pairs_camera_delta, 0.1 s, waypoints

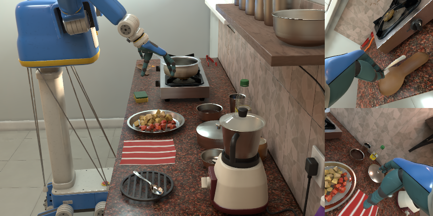R -20 -141 1568, 3 93 37, 100 -6 8, 96, tips 15 -12 123, 21 106 124, 4 106 125. L -126 -339 2613, -1 89 46, -97 10 -21, 0, tips 14 -42 124, 17 -50 125, 6 -44 66. Base. Camera 736, -3 -93 -37

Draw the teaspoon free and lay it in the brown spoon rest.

R: position x=+0 y=+0 z=+0 rotation rx=+0.0 ry=+0.0 rz=+0.0 | L: position x=+3 y=+26 z=+7 rotation rx=+0.9 ry=-0.6 rz=-0.4 grip=+1 thumb thumb_x=+2 thumb_y=-7 thumb_z=-2 index index_x=+1 index_y=+6 index_z=-2 middle middle_x=+0 middle_y=+0 middle_z=+0 | base forward=+0 left=+0 turn_left=+0.0
